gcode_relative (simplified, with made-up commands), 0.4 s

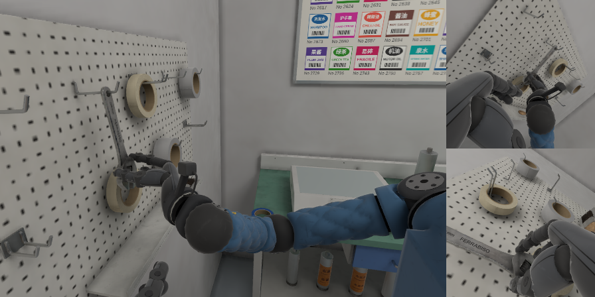R 624 -131 557, 99 4 12, 5 -100 -4, 12, tips 14 33 124, 27 88 127, 6 36 73, -17 92 122. L 389 104 542, -18 -98 -13, -98 18 -3, 96, tips 17 13 122, 29 -106 123, 6 -107 125, -18 -107 121. Camera 334 275 762, 22 -92 -33, -97 -23 -1

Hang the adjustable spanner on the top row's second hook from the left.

T1 G91 G1 X11.6 Y2.8 Z-1.6 A0.8 B-4.5 C-0.2 S0.0
